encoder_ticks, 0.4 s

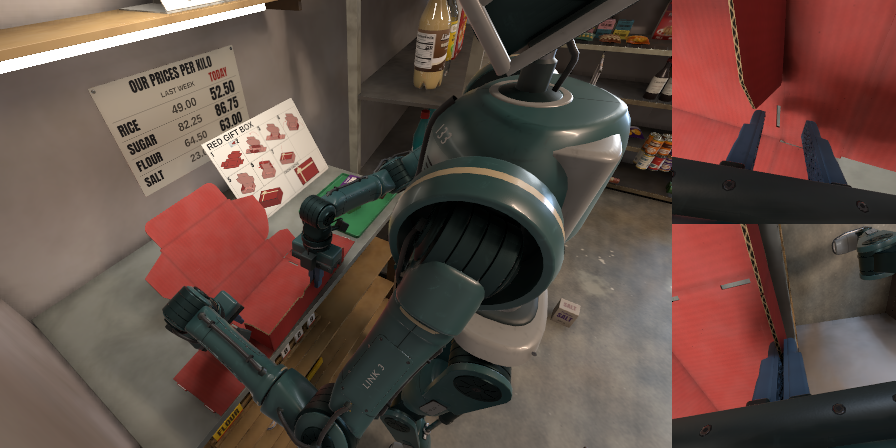R joints 43 1 -71 92 41 -96 -11, 359 95 60, 5 13 -99, -100 6 -4, 2. L joints 18 32 -10 90 53 -90 -1, 476 284 43, 15 -34 -93, 23 92 -30, 38. Torso joints 478. Base. Camera 51 514 698, 37 -65 -66, -89 -46 -5
2537,2060,1240,3093,2514,961,1928,2,2251,2411,1934,3074,2646,1021,2035,38,478,0,0,2048

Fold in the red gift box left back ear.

2536,2061,1241,3093,2515,963,1927,0,2407,2450,1848,2849,2695,1025,1631,72,478,0,0,2048
